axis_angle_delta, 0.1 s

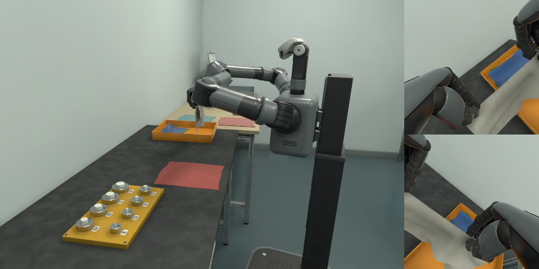R 602 -228 225, -2 9 -100, 94 35 1, 0, tips 16 44 121, 24 56 124, 6 57 123, -13 53 121. L 561 -66 232, 4 -9 -100, -99 -13 -3, 0, tips 17 -40 122, 24 -48 124, 6 -48 125, -13 -48 121. Base. Camera -72 1352 523, 37 -89 -28, -92 -39 2

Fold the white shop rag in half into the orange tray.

right position: 0.2 -2.7 0.1; rotation: -0.20 0.18 -0.96 0.1; thumb: 0.3 1.9 -0.9; index: -0.1 -1.3 -0.5; middle: 0.0 -0.5 -0.2; ring: 0.0 0.0 0.0
left position: 0.2 -2.7 0.0; rotation: -0.40 -0.85 -0.35 0.1; thumb: 0.2 -2.0 -0.9; index: -0.1 1.4 -0.6; middle: 0.0 0.9 -0.5; ring: 0.0 0.0 0.0
base: 0.0 0.0 0.0
